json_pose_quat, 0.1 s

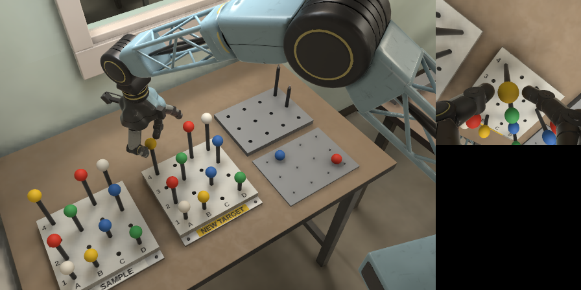R 639 590 972, 4 -4 -100, 79 -61 5, 40, tips 0 -33 175, 30 109 168, 0 31 177, -30 111 167. Base. Camera -72 576 1762, 63 -15 -76, -25 -97 -2
{"arm": {"position": [0.639, 0.590, 0.972], "rotation": [0.024, 0.896, 0.443, 0.008], "gripper": 0.040, "thumb": [0.000, -0.033, 0.175], "index": [0.030, 0.109, 0.168], "middle": [0.000, 0.031, 0.177], "ring": [-0.030, 0.111, 0.167]}, "base": [0.000, 0.000, 0.000]}

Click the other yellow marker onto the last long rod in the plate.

{"arm": {"position": [0.639, 0.591, 0.986], "gripper": 0.041, "thumb": [0.000, -0.033, 0.176], "index": [0.030, 0.122, 0.159], "middle": [0.000, 0.031, 0.178], "ring": [-0.030, 0.122, 0.160]}}
